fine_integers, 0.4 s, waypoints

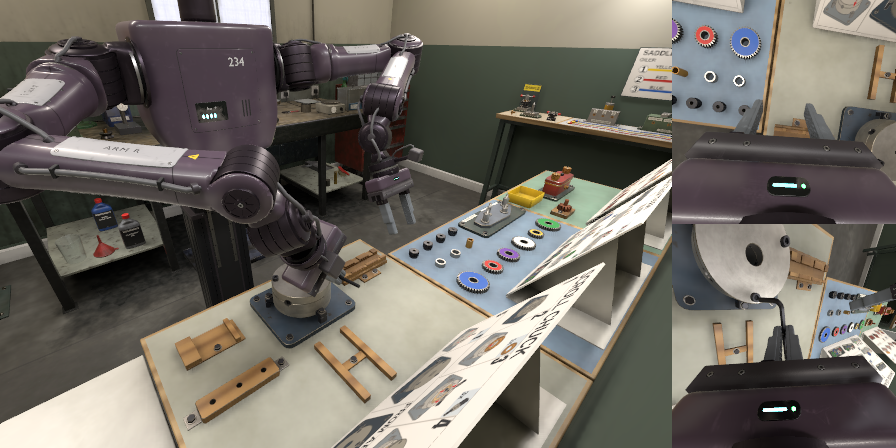R 499 20 997, -15 60 -78, -19 76 62, 5. L 452 255 1002, 47 3 -88, 7 -100 0, 60. Base. Camera 859 -283 1375, -67 55 -49, 63 77 1
49853,1976,99719,3529,-28707,-10030,547,45165,25532,100247,-30281,-1027,-7539,5984,0,0,0

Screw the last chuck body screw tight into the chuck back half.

49883,1890,98542,3513,-28719,-10011,0,45156,25532,100252,-30285,-1029,-7539,5984,-10,3,-1
